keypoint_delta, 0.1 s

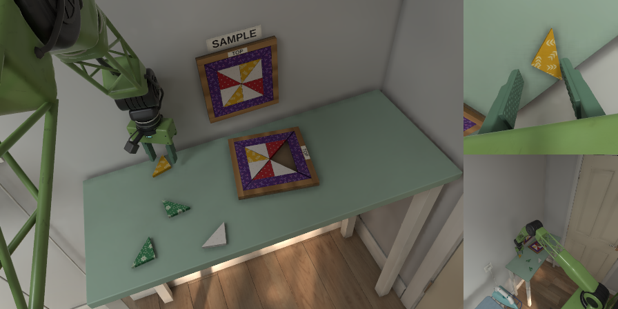R -278 724 664, 0 100 0, -97 0 23, 52. Base. Camera 759, -9 74 67, 99 12 0

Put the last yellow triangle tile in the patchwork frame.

R497503499498501503498499501 B500500500
